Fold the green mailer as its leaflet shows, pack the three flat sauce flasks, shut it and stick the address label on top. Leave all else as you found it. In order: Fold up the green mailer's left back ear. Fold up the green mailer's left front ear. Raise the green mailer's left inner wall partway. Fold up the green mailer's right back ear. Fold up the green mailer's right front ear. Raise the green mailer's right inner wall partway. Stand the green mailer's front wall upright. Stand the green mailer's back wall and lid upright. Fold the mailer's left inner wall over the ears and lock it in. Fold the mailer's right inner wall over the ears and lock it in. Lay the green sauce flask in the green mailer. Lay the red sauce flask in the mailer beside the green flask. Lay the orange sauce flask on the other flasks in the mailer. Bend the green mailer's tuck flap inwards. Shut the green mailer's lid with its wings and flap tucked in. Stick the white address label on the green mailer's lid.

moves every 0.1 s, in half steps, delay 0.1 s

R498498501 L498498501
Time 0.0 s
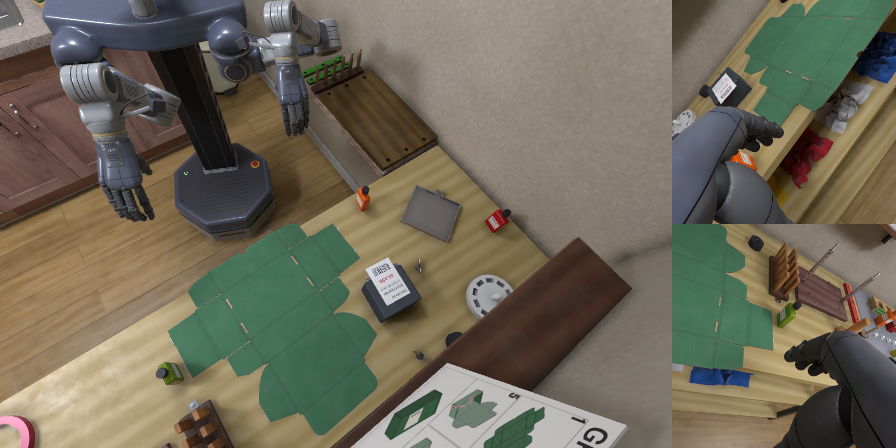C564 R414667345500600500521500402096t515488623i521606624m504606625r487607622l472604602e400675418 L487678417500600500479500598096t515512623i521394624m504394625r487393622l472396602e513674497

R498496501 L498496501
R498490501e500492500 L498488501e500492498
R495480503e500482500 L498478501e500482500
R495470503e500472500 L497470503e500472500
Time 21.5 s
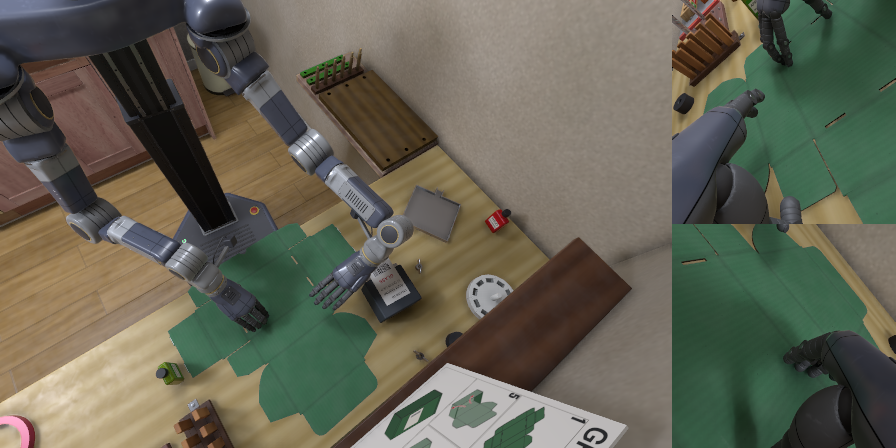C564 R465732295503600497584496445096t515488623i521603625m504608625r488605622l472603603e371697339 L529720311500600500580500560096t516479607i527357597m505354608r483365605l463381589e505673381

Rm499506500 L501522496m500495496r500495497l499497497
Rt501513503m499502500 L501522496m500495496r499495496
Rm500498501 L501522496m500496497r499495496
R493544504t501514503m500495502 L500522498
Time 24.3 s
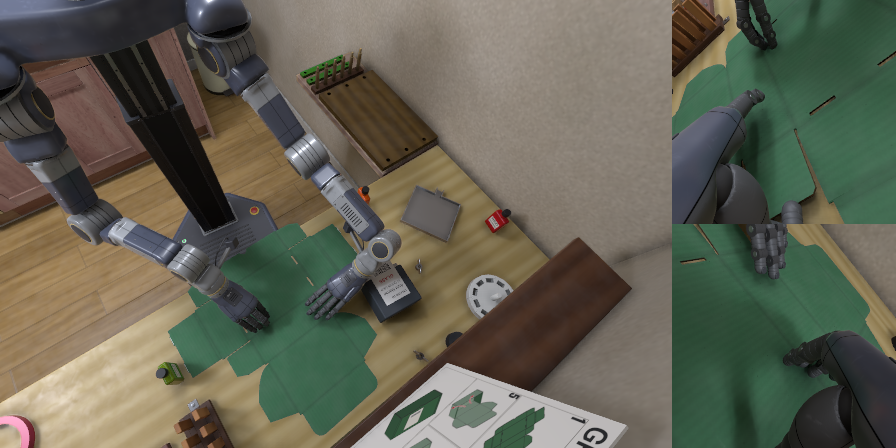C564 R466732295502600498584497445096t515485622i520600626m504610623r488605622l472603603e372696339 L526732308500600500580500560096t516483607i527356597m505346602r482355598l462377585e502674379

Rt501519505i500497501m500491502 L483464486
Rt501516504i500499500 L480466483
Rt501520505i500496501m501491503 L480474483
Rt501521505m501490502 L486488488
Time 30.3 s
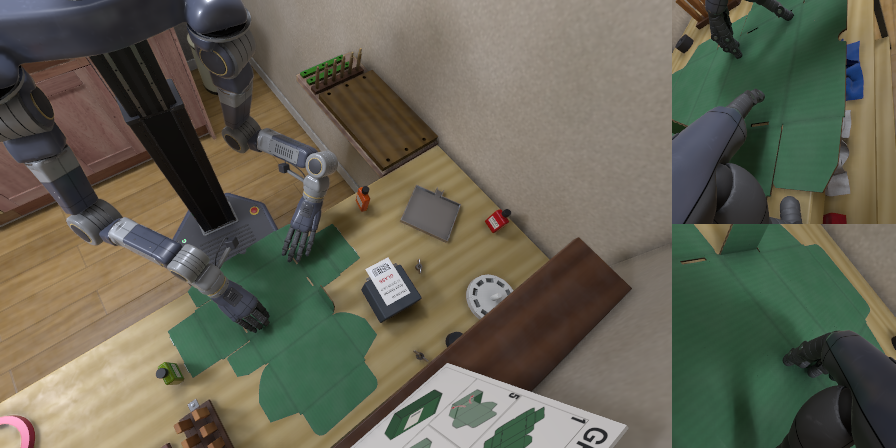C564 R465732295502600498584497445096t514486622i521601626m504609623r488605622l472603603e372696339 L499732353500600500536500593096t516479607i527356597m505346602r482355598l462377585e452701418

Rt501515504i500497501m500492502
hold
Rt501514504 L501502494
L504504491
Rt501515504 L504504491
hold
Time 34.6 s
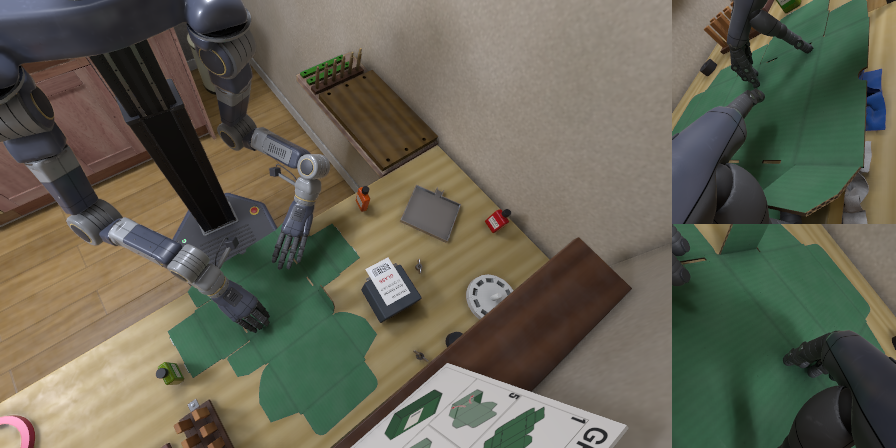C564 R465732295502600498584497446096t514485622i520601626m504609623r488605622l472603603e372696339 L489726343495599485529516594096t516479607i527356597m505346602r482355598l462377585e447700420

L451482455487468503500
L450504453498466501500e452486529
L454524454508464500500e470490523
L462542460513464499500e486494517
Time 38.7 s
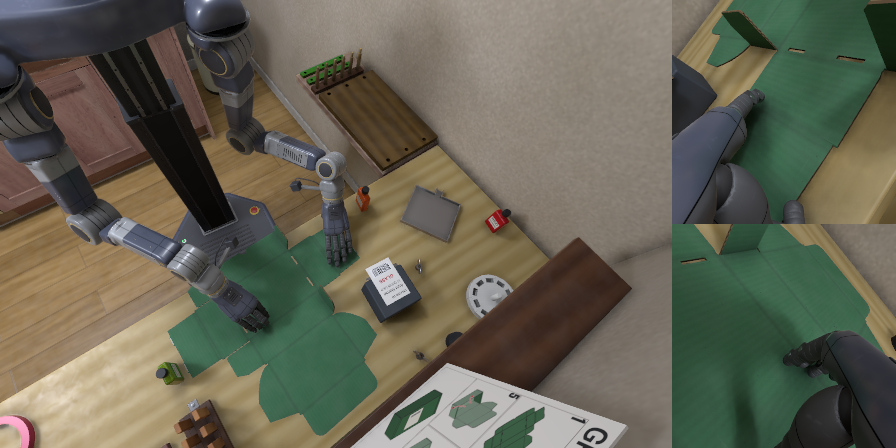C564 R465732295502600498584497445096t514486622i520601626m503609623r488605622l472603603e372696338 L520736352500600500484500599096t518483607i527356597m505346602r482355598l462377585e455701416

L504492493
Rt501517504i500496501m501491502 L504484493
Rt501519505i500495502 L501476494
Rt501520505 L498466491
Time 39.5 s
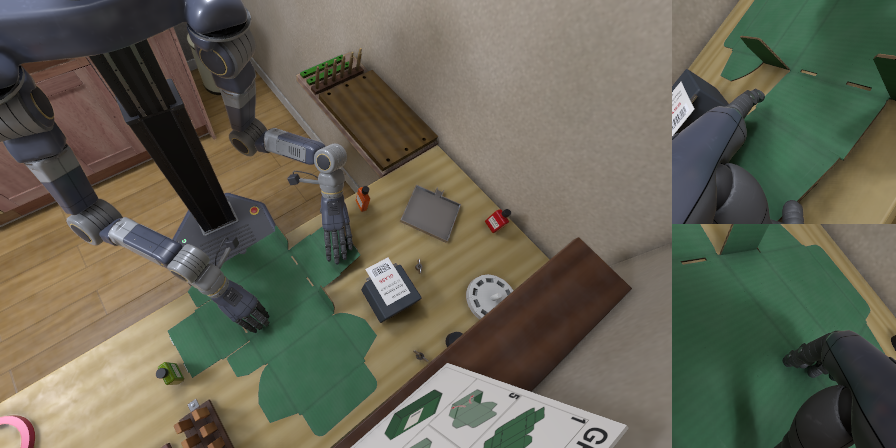C564 R465732295502600498584497445096t514486622i520600626m503609623r488605622l472603603e372696338 L518724350500600500484500599096t517482608i527356597m505346602r482355598l462377585e458701415

Rt501519504i500496501m501491502 L479448476
Rt501519505 L474450473
Rt501520505i500495501 L472456471
L477466476
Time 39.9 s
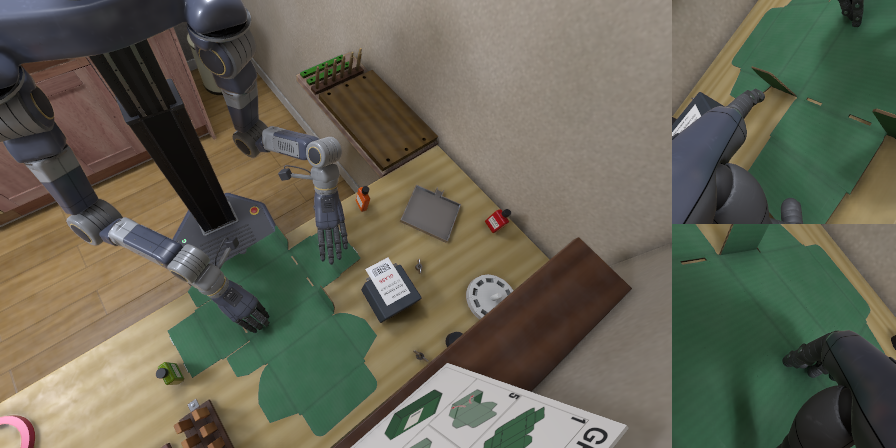C564 R466732295503600498584497445096t515486622i520600626m503608623r488605622l472603603e372696339 L512713346500600500484500599096t516479607i527356597m505346602r482355598l462377585e461701413

L481476483
Rt501516504i501498500m500492502 L490490489
Rt501514504i501499500m501493502
Rt501512503i501500500
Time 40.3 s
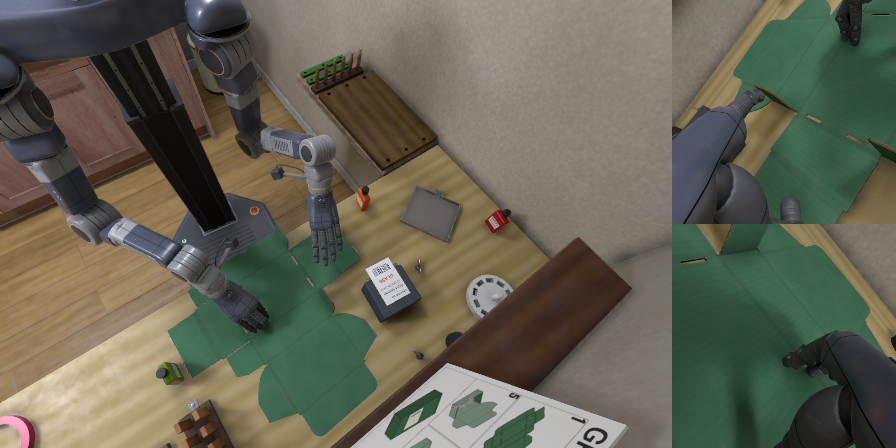C564 R466732295503600498584497445096t515485622i520599626m504608623r488605622l472603603e372696338 L510710344500600500484500599096t516479607i527356597m505346602r482355598l462377585e462701413

Rt501516504i500498500
Rt500518505m500492503 L502504499
Ri500497501 L508518508
L518536521
Rt501519505 L528558536500502500500
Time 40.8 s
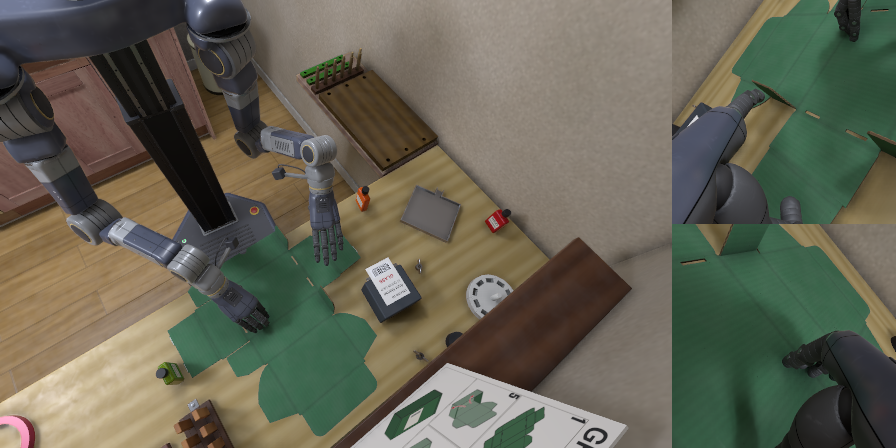C564 R466732295503600498584496445096t514486622i520600626m503608624r488605622l472603603e372696339 L511713346500600500484500599096t516479607i527356597m505346602r482355598l462377585e460701414

Rt501517505 L532576545
Rt501515504i501498501m501492502 L528586538
Rt501513504 L520586521
Rt501511504i501499500m501493502 L511568507
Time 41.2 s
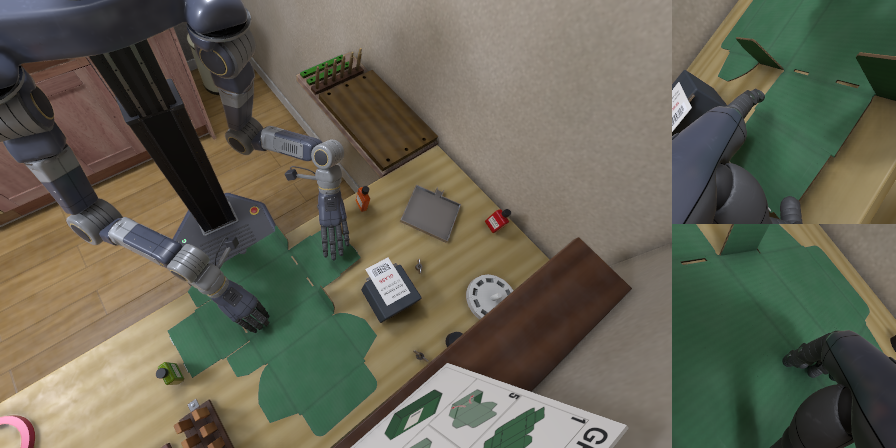C564 R466732295503600498584496445096t515486622i520600626m503608624r488605622l472603603e372697339 L517731355500600500485500599096t516479607i527356597m505346602r482355598l462377585e453701417

Rt500510504i501500500m501494502 L507546496
Rt500509503i500501500 L507526489
L508512485
L511508482
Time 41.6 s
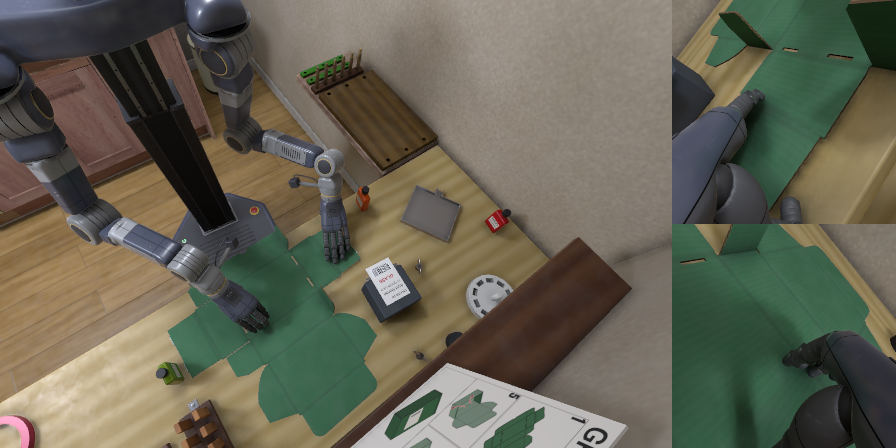C564 R465732295503600498584496445096t514486622i520601626m504609624r488605622l472603603e372696339 L518736354500600500485500599096t516479607i527356597m505346602r482355598l462377585e453701417

L513508481
L511508482
L508508485
Rt501513504i500497501m500492502 L507506489
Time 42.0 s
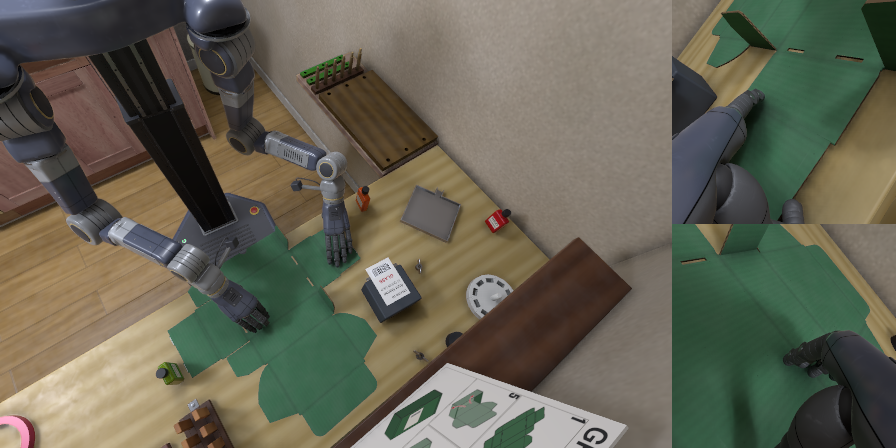C564 R465732295502600498583497445096t514486622i520602626m504609623r488605622l472603603e372696338 L520736352500600500485500599096t518482607i527356597m505346602r482355598l462377585e456701416

Rt501518504i500495501m500491502 L506504491
Rt501520505i500494502m501490503 L504500491
L504494491
Rt501519505 L504484493
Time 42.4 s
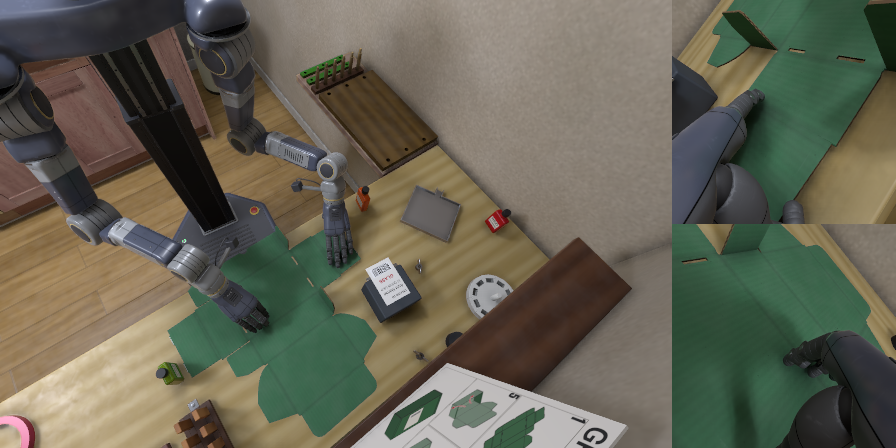C564 R465732295502600498584497445096t515486622i520601626m503609623r488605622l472603603e372696338 L520736351500600500485500599096t517482607i527356597m505346602r482355598l462377585e456701416

Rt500517504i501496501m501491502 L502474492
Rt500514504i501497501m501492502 L498466489
Rt500511503i501498500 L497460487
Rt500509503i501499500m501493502 L493454486
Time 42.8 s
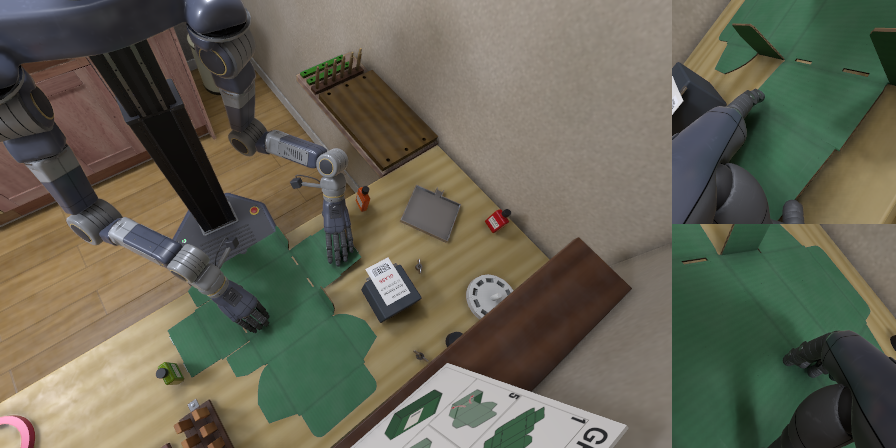C564 R465732295503600498583497445096t515486622i520601626m503609623r488605622l472603603e372696339 L520729351500600500485500599096t517482607i527356597m505346602r482355598l462377585e457701415

Rt500508503i501500500 L490450483
Rt500511503i501500500 L484446480
Rt500517505i500498501m501492503 L479446476
Rt500519505i500496501 L474448473
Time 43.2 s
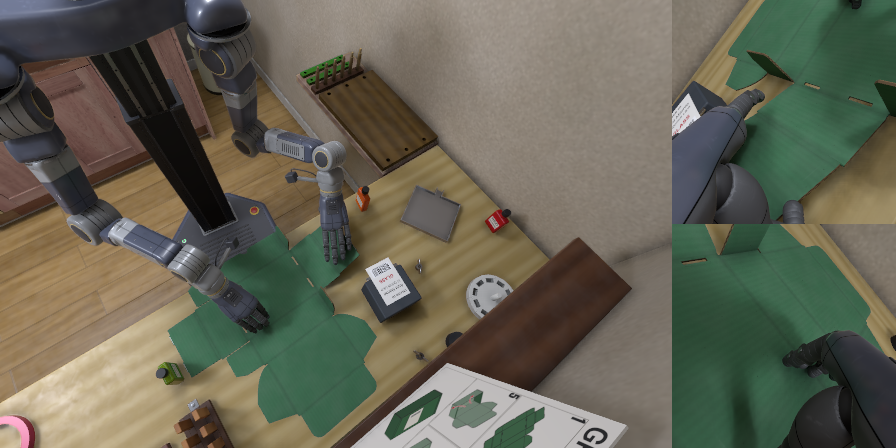C564 R466732295502600498583497445096t515485622i520600626m503608623r488605622l472603603e372696338 L516718348500600500485500599096t517482608i527356597m505346602r482355598l462377585e460701414

Rt500520505m501491502 L472452473
Ri500495501 L476462473
Rt501517504i500496501m501491502 L482474479
Rt501513504i501498501m501492503 L491486485
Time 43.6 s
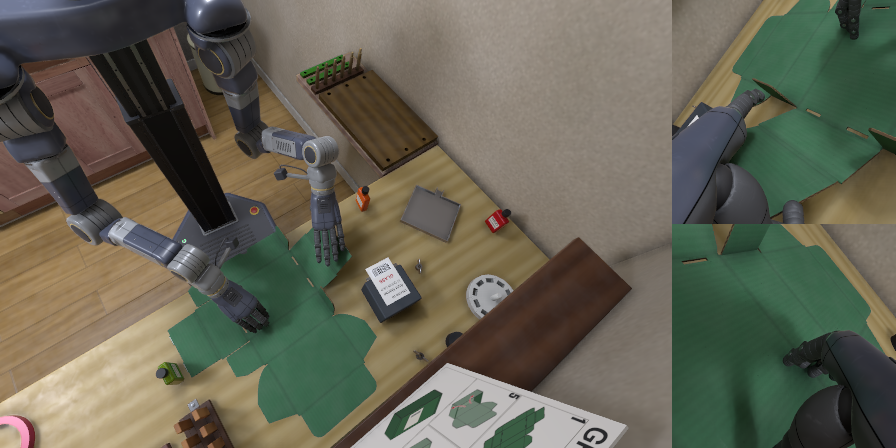C564 R465732295502600498583497445096t515486622i520601626m503609623r488605622l472603603e372696338 L510710344500600500485500599096t517482608i527356597m505346602r482355598l462377585e462701413

Rt501511503i501499500m501493502
Rt500512503
Rt500516504i500496501m501491502
Rt500520504i500495501 L501498494
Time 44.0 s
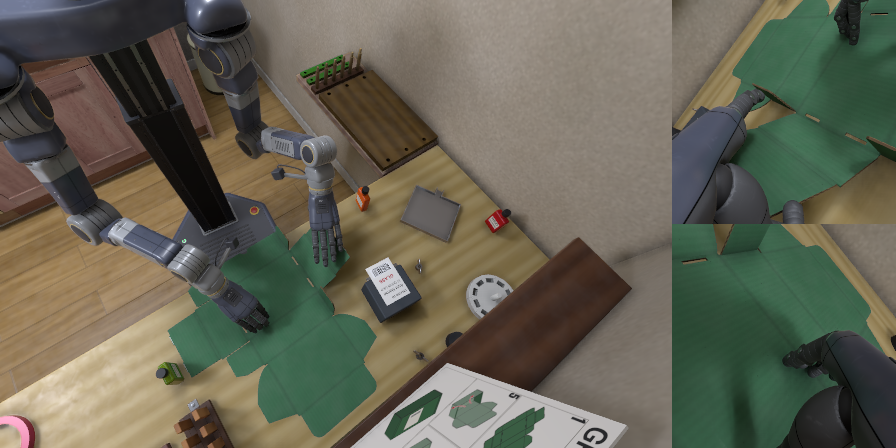C564 R466732295502600498583497445096t515485622i520600626m503608623r488605622l472603603e372696338 L510710344500600500485500599096t517482608i527356597m505346602r482355598l462377585e462701412

Rt500520505 L496498501498500500500
L491500510496500499500
L500520525488500499500
L512542534478500497500
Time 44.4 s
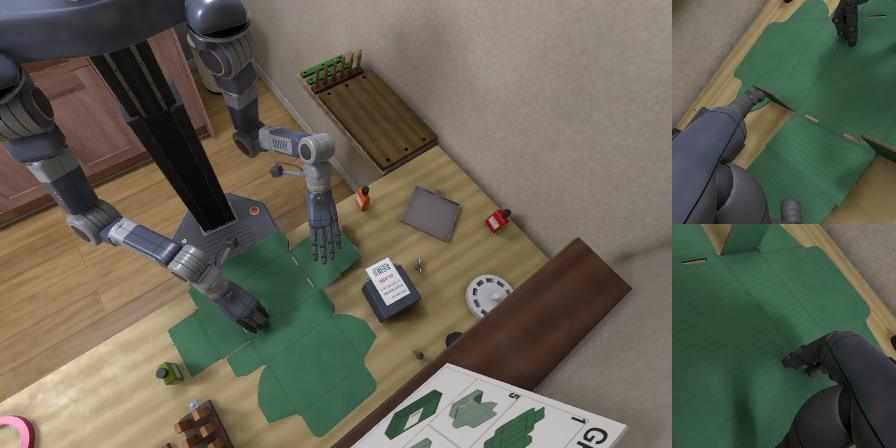C564 R466732295503600498583497445096t515486622i520599626m503608623r488605622l472603603e372696339 L509711347501600495485505599096t516479607i527356597m505346602r482355598l462377585e457701415

Rt500517505i501498501 L524562535474500496500
Rt500515504i501499500m501493502 L532576528476500496500
Rt500513504i501500500 L535584519480500497500
Rt500510503i501500500m501493502 L532578506484500498500
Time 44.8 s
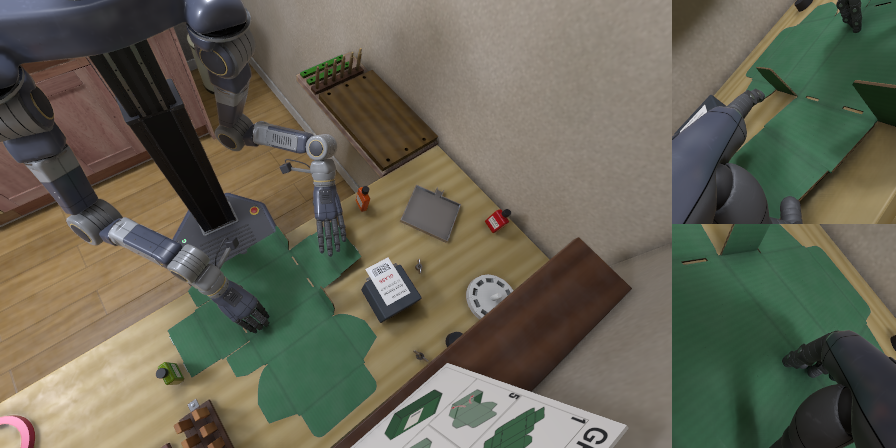C564 R466732295503600498583496445096t515486622i520600626m503609623r488605622l472603603e372696339 L516726353504597477485523596096t516479607i527356597m505346602r482355598l462377585e445700419

Rt500509503i501501500m501494502 L528546486490502498500
Rt500508503i501502500 L526504471496504499500
Rt500507503 L508456469494512499500
Rm501495502 L489424477492522498500
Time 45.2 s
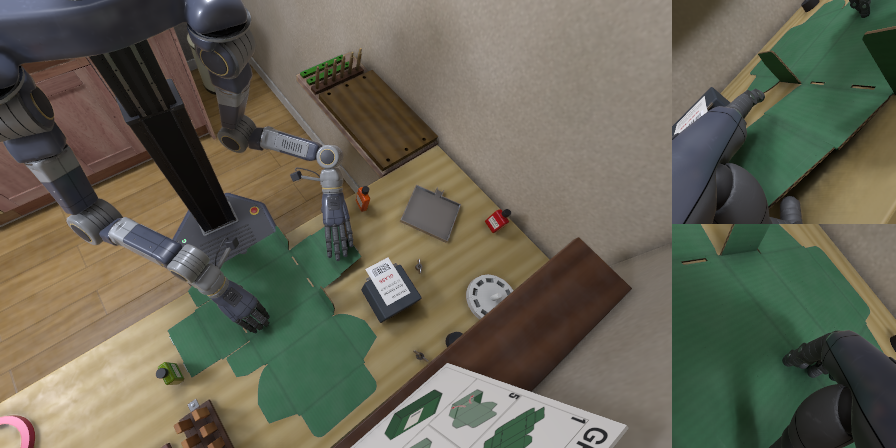C564 R466732295503600498583496445096t515485622i521600626m503608623r488605622l472603603e372696339 L520728349503595470490530595096t516479607i527356597m505346602r482355598l462377585e450701417

L471414474490530500500
Rt500509503 L461418468491536502500
Rt500513504i500499500m501493502 L452428461494538501500
Rt500517505i500497501m501492503 L445438456496536501500e543500492
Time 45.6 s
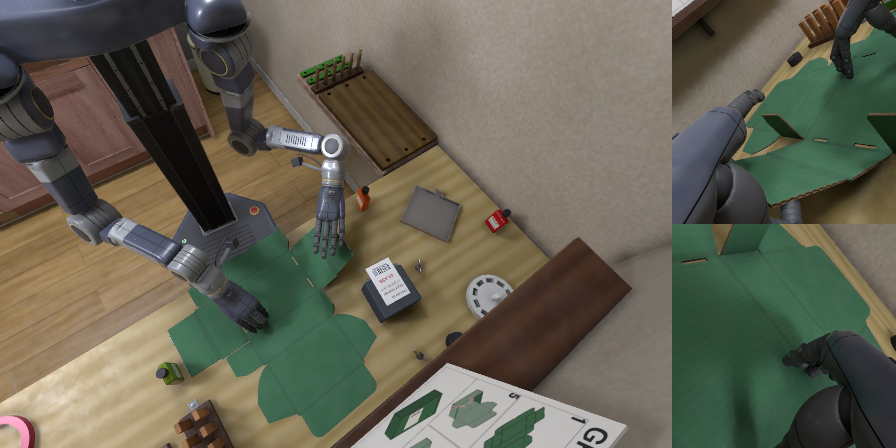C564 R466732295503600498583497445096t515485622i520600626m503608623r488605622l472603603e372696339 L511710343495593464514536592096t516479607i527356597m505346602r482355598l462377585e458701414

L438450452498536501500
Rt501516504m501492502 L435462453500532502500
Rt501515504 L439474454500522502500
Rm501492502 L450486459500512500500
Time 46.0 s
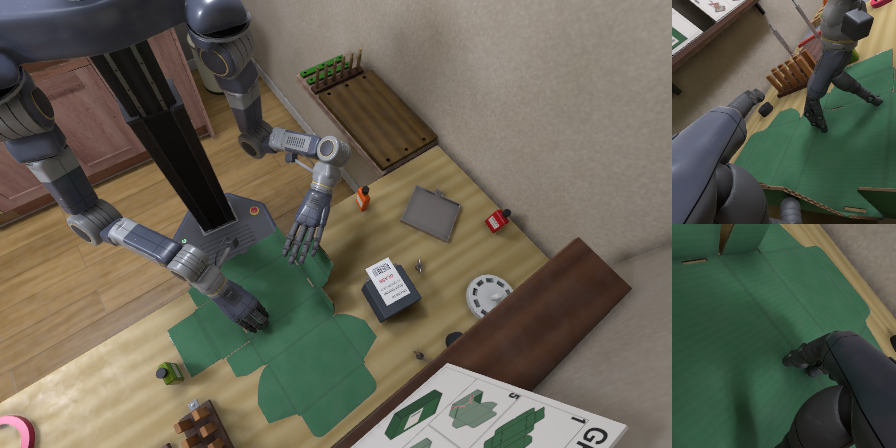C564 R466732295502600498583497445096t515486622i520600626m503608623r488605622l472603603e372697339 L497701333486593465534537586096t516479607i527356597m505346602r482355598l462377585e465701413

Rt501519505i500496501m501491502 L462494468500506500500
Rt500520505i500495501 L475498477
L487500486
Rt500517504i500496501
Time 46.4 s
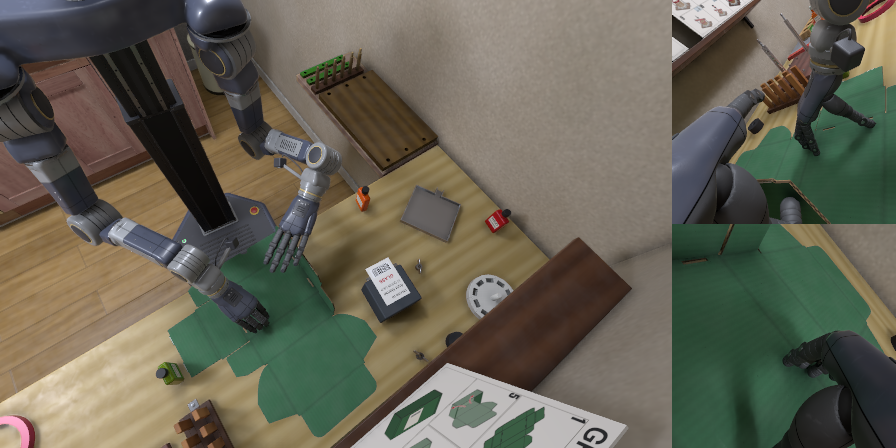C564 R465732295503600498584497445096t515486622i520601626m503609623r488605622l472603603e372697339 L491700329486593465537537585096t516479607i527356597m505346602r482355598l462377585e464701412

Rt500514504i501498501m501492502
Rt501511503i501499500m501493502
hold
Rt501515504i500498501m501492503
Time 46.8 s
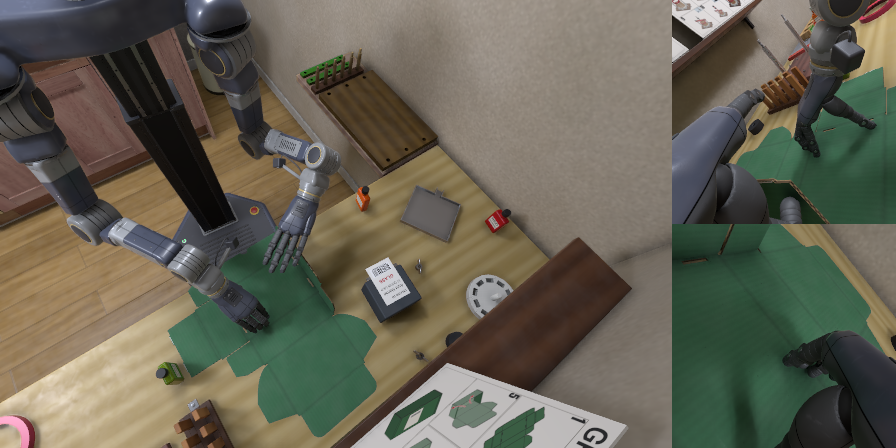C564 R466732295502600498583497445096t515485622i520600626m503608623r488605622l472603603e372696338 L491700329486593465537538585096t516479607i527356597m505346602r482355598l462377585e464701412

Rt501518505i500497501m501491503
Rt500519505i500496501 L501504496
Rt500519505
hold
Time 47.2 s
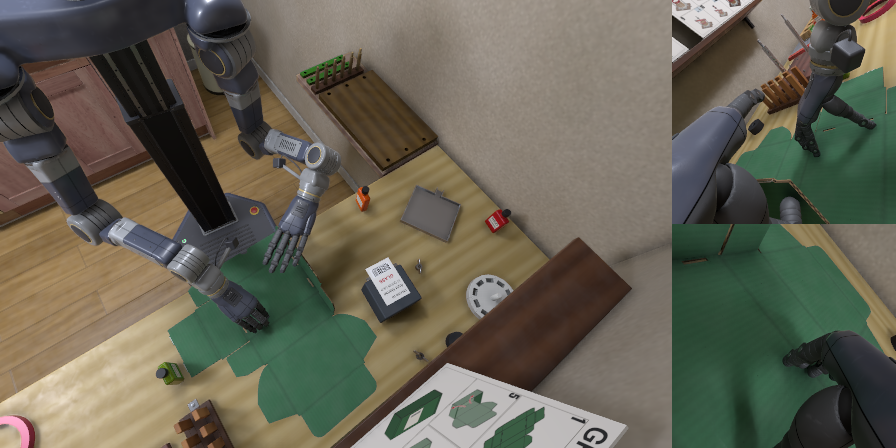C564 R465732295503600498583497445096t515487622i520601626m503609624r488605622l472603603e372697339 L491700329486593465536538585096t516479607i527356597m505346602r482355598l462377585e464701412

Rt500516504i500497501m501492502
Rt500513504i500498501
Rt501510503i501500500m501493502 L511502505
Rt501511503i501499500 L530504520
Rt501514504i500498501m501492502 L553504538
Rt500518504i500496501m501491502 L571500554
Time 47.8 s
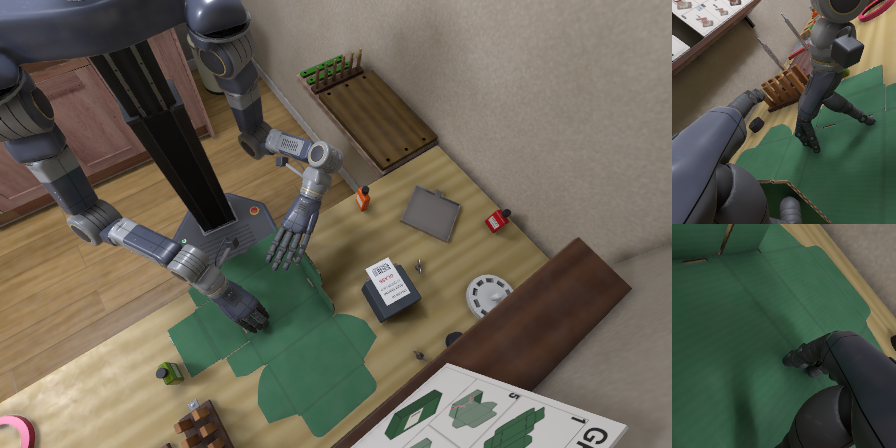C564 R466732295502600498583497445096t515486622i521600626m503608623r488605622l472603603e372696338 L495700333486593465537538585096t516479607i527356597m505346602r482355598l462377585e466700412

Rt500520505i500496501 L575496555
L561494544
Rt501518504 L539494526
Rt501516504i500497501m501492502 L517498508
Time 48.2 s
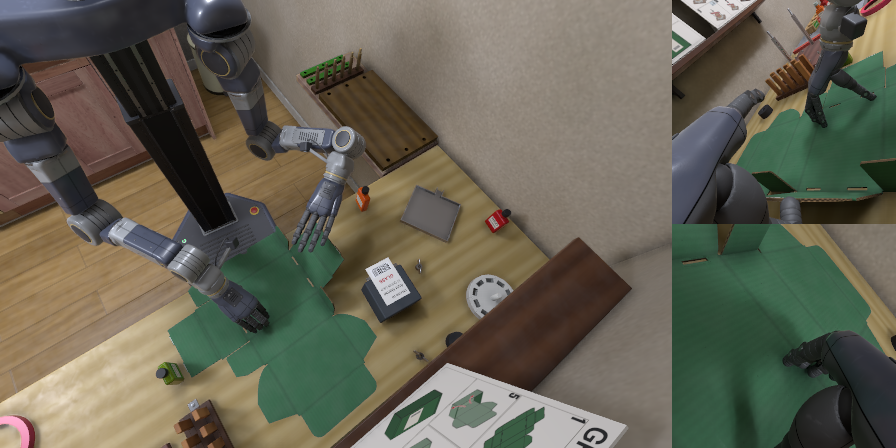C564 R466732295502600498583497445096t514486622i520601626m503609623r488605622l472603603e372697339 L509699344486592465536538585096t516479607i527356597m505346602r482355598l462377585e472699411

Rt501513503i501498500m501493502
Rt501513504
Rt501517504i500496501m501492502
Ri500498501
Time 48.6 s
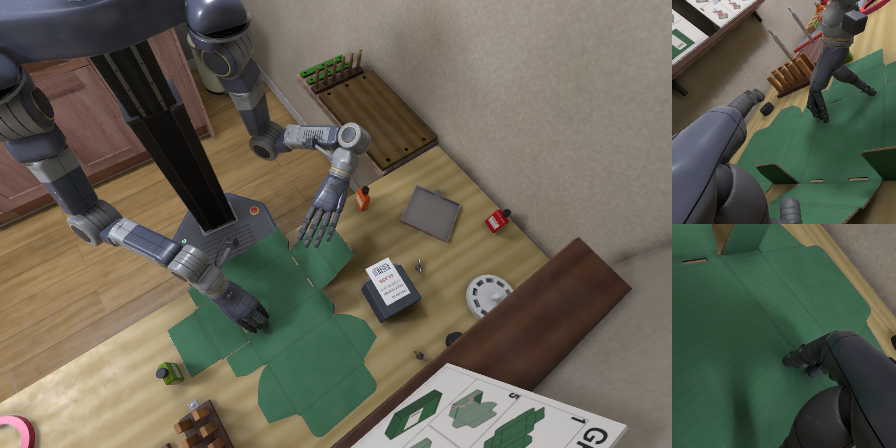C564 R466732295502600498584497445096t515485622i520599626m503608623r488605622l472603603e372696338 L510699345486593465536538585096t516479607i527356597m505346602r482355598l462377585e472699411

Ri500497501
R490540508t500514504i501499500m501493502
R490526506t500507502i501502499m501496502r500501500l500501500
R495502503502500500500t500501500i501505498m501497502r500502500l500501499
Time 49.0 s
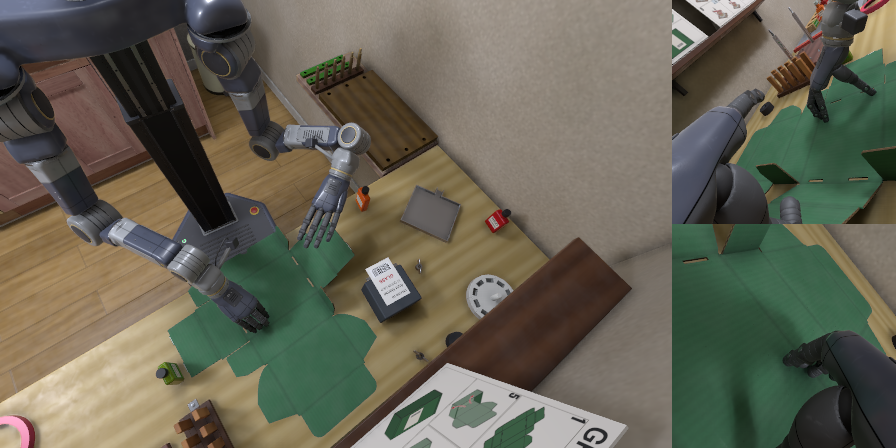C564 R465732295502600499584498445096t515487623i521601626m503610623r488605622l472604603e372697338 L511699344486593465536537585096t516479607i527356597m505346602r482355598l462377585e472699411

R498476501500500500500 L500500498
R500462500499500498500i500506498m500497502
R500462500i500505498
Ri500504499
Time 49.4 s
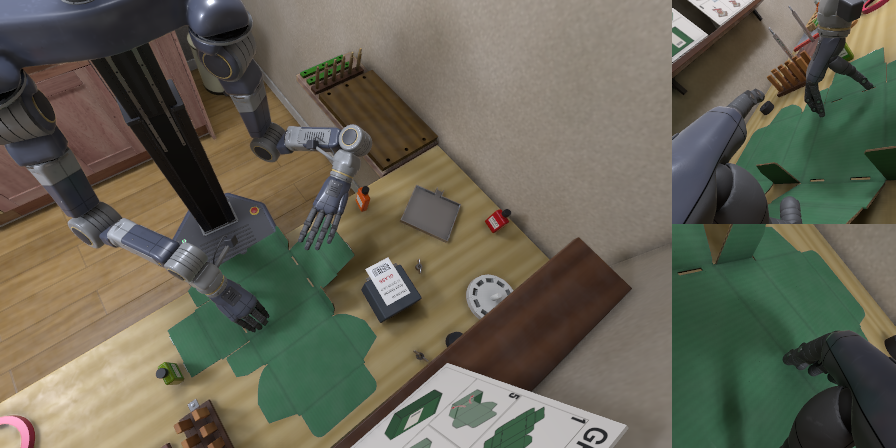C564 R465726294502600498583497445096t515488623i521604625m504606626r487607622l473601604e372696338 L511699344485593466536537585096t516479607i527356597m505346602r482355598l462377585e472699411

R498494501m500500499
Rm500500499
hold
hold
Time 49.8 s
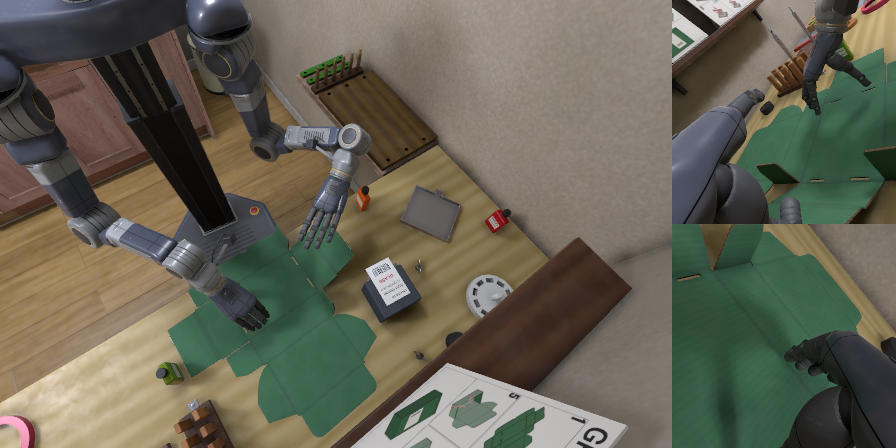C564 R465725294502600499584497445096t515488623i521606624m504606625r487607622l473601604e372696337 L511699344485593466536537585096t516479607i527356597m505346602r482355598l462377585e472699411

hold
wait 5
Ri498500500m500487501r500494501l499502499
Ri496500500m500457488r500467498l501485505
Ri495500499m502442464r502438474l505453498
